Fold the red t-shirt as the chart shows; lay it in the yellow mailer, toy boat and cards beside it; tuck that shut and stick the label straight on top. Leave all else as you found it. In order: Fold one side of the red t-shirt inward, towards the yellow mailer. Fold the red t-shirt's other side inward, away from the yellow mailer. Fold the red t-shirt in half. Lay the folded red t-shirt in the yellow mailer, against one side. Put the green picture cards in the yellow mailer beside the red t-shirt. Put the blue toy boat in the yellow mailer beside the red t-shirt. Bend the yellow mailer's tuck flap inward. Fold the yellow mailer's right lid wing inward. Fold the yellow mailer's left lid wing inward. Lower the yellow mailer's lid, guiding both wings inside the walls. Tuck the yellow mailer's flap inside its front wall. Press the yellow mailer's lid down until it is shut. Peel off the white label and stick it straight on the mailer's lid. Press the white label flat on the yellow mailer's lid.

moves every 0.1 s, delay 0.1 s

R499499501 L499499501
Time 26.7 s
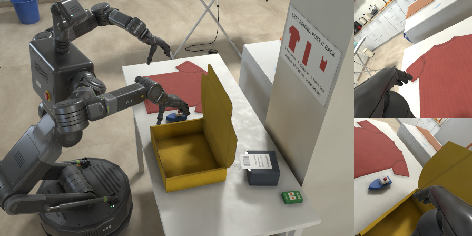C541 R494761551500600500580500560096t515488623i521606624m504606625r487607622l472604602e417703485 L478763661500600500420500440096t515512623i521394624m504394625r487393622l472396602e407727706

B502501495
B506503483
B512507466
L500500501 B519510451
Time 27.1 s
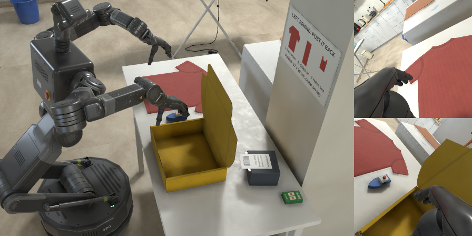C541 R492761547500600500583500556096t515488623i521606624m504606625r487607622l472604602e412703485 L481763657500600500417500444096t515512623i521394624m504394625r487393622l472396602e413727707

B524512439
R501499502 B526512433
B526513431
B524512434
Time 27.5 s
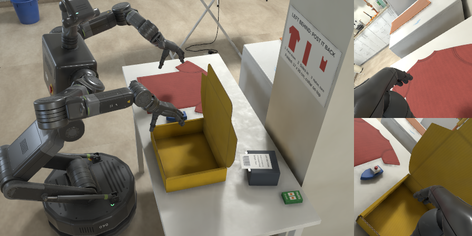C541 R487761535500600500592500539096t515488623i521606624m504606625r487607622l472604602e396703490 L497763646500600500408500461096t515512623i521394624m504394625r487393622l472396602e439727706

B522511441
B518509452
B512506468
B505503485
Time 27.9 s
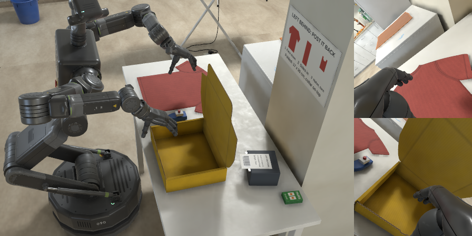C541 R481762527500600500597500525096t515488623i521606624m504606625r487607622l472604602e385703495 L508763634500600500403500475096t515512623i521394624m504394625r487393622l472396602e459727703

hold
hold
hold
hold
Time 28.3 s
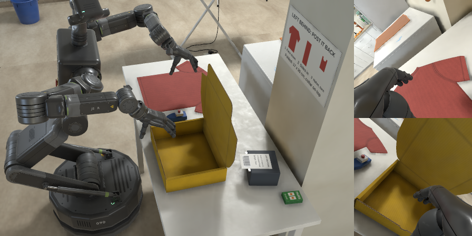C541 R480761526500600500597500525096t515488623i521606624m504606625r487607622l472604602e384703495 L507763633500600500403500475096t515512623i521394624m504394625r487393622l472396602e460727703

hold
hold
hold
hold
Re500510495
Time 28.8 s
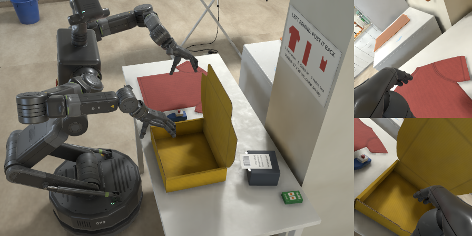C541 R481761526500600500597500525096t515488623i521606624m504606625r487607622l472604602e384703495 L508763634500600500403500475096t515512623i521394624m504394625r487393622l472396602e459727703

Re501521490
Re502529487
Re503530488
Re504530489
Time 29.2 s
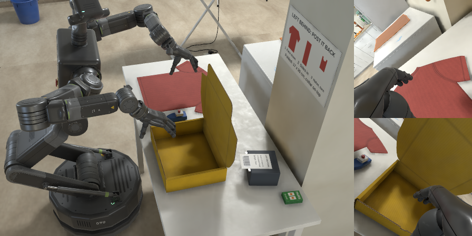C541 R481761526500600500597500525096t515488623i521606624m504606625r487607622l472604602e385712491 L508763634500600500403500475096t515512623i521394624m504394625r487393622l472396602e459727703

Re506530490
R500499503t500501501i500499501m500498500r500498500l500499501e508528491 L499499502t500499500i500501500m500502500r500502500l500501501
R506500517500498500500t500507501i500493501m500493500r500493500l500495503e520520490 L499500511500504500500t500493501i500507501m500507500r500507500l500505503
R513500535500495500500t500511501i500488501m500488500r500488500l500492504e538510489 L499502522500510500500t500489501i500512501m500512500r500512500l500508504
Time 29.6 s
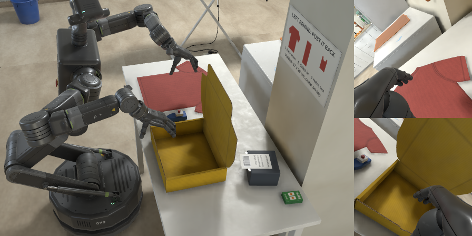C541 R481762527500600500597500525096t515489623i521604625m504605625r487605622l472604603e389723487 L507763634500600500403500476096t515511623i521395625m504395625r488394622l472396603e459728704

R519500548500493500500t500515501i500486501m500488500r500488500l501492504 L499504531500514500500t500485501i500514501m500512500r500512500l500508504
R522501551499492500500t500513500i500488500m500488500r500488500l501492504 L499504533500514500500t500487500i500512500m500512500r500512500l501508504
R522501550500492500500t500512500i500489500m500488500r500488500l500493503 L498504532499514500500t500488500i500511500m500512500r500512500l501507503
R522501550500492500500t500513500i500489500m500488500r500488500l500491502 L498503531499514500500t500487500i500511500m500512500r500512500l501510502
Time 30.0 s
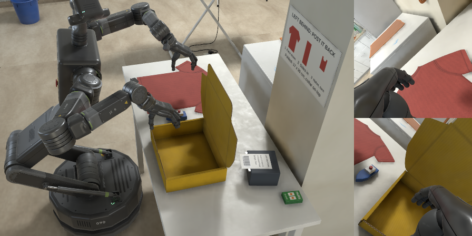C541 R489762544500600499594500534069t515505624i521588626m504590625r488590622l473594608e412726483 L507765645500600500400500493069t515495624i521412626m504410625r488410622l472406607e452731718

R519501550500493500500t500514500i500489500m500488500r500488500l500489501 L498503531500515500500t500486500i500512500m500512500r500512500l500512501
R517502552500493500500t500512500i500488500m500488500r500488500l500488500 L499503532500515500500t500489500i500512500m500512500r500512500l500511500
R514502552500493500500t500509500i500495500m500489500r500490500l500489500 L499505531500515500500t500499500i500502500m500501500r500506500l499508500e476506526
R510503553500492499500t500502500i500494500m500495500r500495500l500495500 L499505530500515499500t501488498i500507499m500504499r500505500l500507500
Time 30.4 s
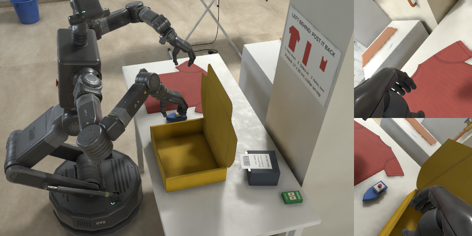C541 R497763564499600500590501543040t515520624i521574626m504575625r488575622l472580609e442738488 L507766657500600500401500514040t515481624i521426626m504425625r488425622l473421609e443735730

R504503553500488499500t500502500m500497500r500497500l500495500e556521531 L500505529500516499500t500499500i500502500m500504500l500502500
R498505550500485500500t500504499i500495499m500498499l500496500 L500506528499517500500t500497500i500503500m500505500l500503500
R493505549500482500500t500499500i500499500m500499500l500499500 L501507527500517501500t500495500i500504500m500501500l500501500
R488507550500481500500t500503500i500497500m500499500l500499500 L502508527500517500500t501481496i500511498m500504499
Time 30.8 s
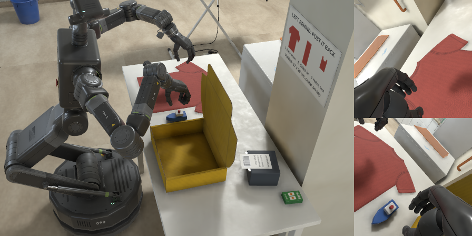C541 R498765584500600500582501557031t515524624i521569625m504570625r488571622l472573609e462746500 L508769669500600500406500535034t515477624i521428625m504428625r488428622l473425609e434738737

R484507550501481499500t501511498i500494499m500497500 L502509527500518500500t500501500i500499500m500501500
R482508550501481499500t500501500i500501500m500499500l500499500 L502509528500518500500t499507501
R479508550501481500500i500503500 L503509527500518500500i500493501
R478509549500481500500m500502500 L503508526500518499500
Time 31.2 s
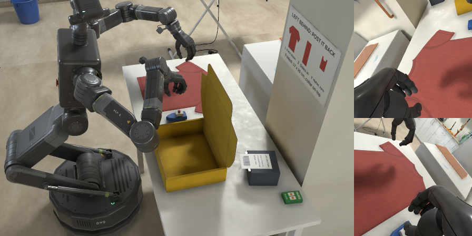C541 R493769604500600500564500577024t515529623i521567625m504568625r488571622l472573609e475751515 L509773679499600500418500557030t515475624i521430625m504429625r488428622l473426609e429742741

R477509546500481500500i500501500e524508539 L503509523500518499500m500499500
R477509544500481500500 L502508520500518499500
R477508541501481500500 L502507516500518500500
R477509540501480500500t500499500 L502506513501517500500
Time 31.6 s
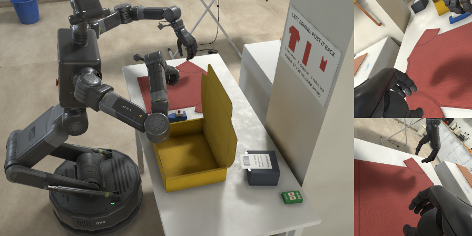C541 R484772623500600499542501591031t515524624i521570625m504570625r488571622l472573609e484755530 L510777688500600499434501575034t515478624i521429625m504428625r488428622l473426609e428745741

R476511539500480500500 L502507510501516500500e507502495
R473512540500481500500 L501508509500514500500e506502495
R470513540501481500500 L501508508500512500500
R467514539501481500500 L501509508500512500500
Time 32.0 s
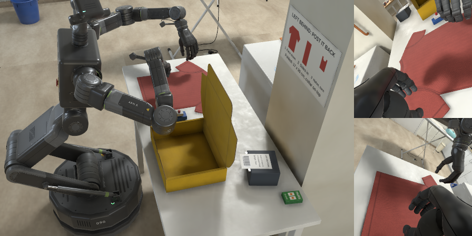C541 R475777639500600499516501599031t515524624i521570625m504570625r488571622l472573609e488758546 L511780693500600499451500587034t515478624i521429625m504428625r488428622l473426609e431746739

R466515538501481500500 L502510507500512500500
R466514537500481500500 L502510507500512500500
R466514537500481500500 L502510506501512500500
R467514536501481500500 L502510506501512500500
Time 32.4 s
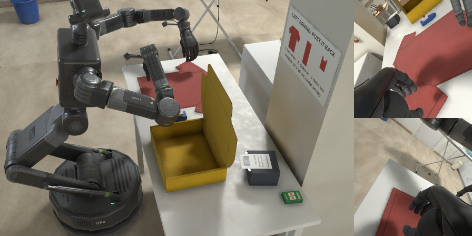C541 R461783654500600499490501599031t515524624i521570625m504570625r488571622l472573609e489762564 L512784696500600499466501594034t515478624i521429625m504428625r488428622l473426609e434748736

R477510525501487500500 L501506504500508500500
R489504511
R498499501
hold
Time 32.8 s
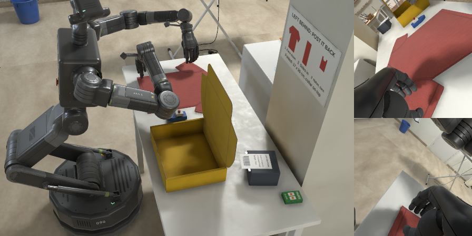C541 R454787663500600499475501597032t515524624i521570625m504570625r488571622l472573609e488764572 L513787698500600499475501597034t515478624i521429625m504428625r488428622l473426609e436749735

hold
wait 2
R499498498 L499498499
hold
hold
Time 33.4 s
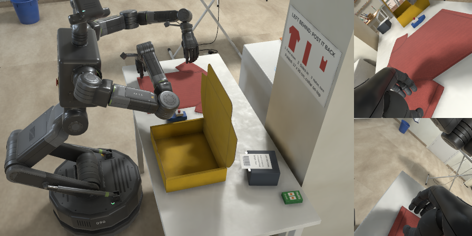C541 R454787663500600500475500597032t515524624i521570625m504570625r488571622l472573609e488764572 L513787697500600499475501597034t515478624i521429625m504428625r488428622l473426609e436749735

hold
Re503493498
Re508479495
Re511466493
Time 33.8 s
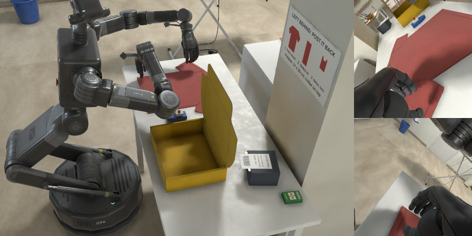C541 R454787663500600500475500597032t515524624i521570625m504570625r488571622l472573609e489761571 L513787697500600499475501597034t515478624i521429625m504428625r488428622l473426609e436749735

Re510460493 L499498499
Re508459494
Re506459495
Re504458497
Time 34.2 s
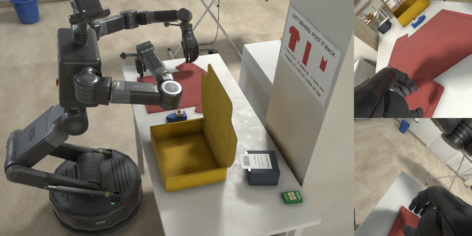C541 R454787663500600500475500597032t515524624i521570625m504570625r488571622l472573609e493745569 L513787697500600499475501597034t515478624i521429625m504428625r488428622l473426609e435749735

Re502460498
hold
Re500489499
R500499498
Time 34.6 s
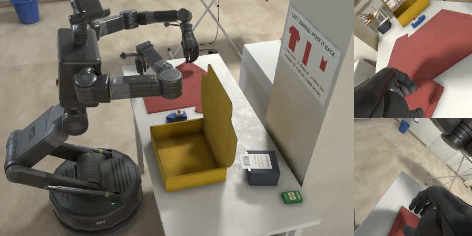C541 R454787663500600500475500597032t515524624i521570625m504570625r488571622l472573609e493734569 L513787698500600499475501597034t515478624i521429625m504428625r488428622l473426609e435749735

hold
hold
hold
R499505501 L499505499
R498511502 L499511500501500499500
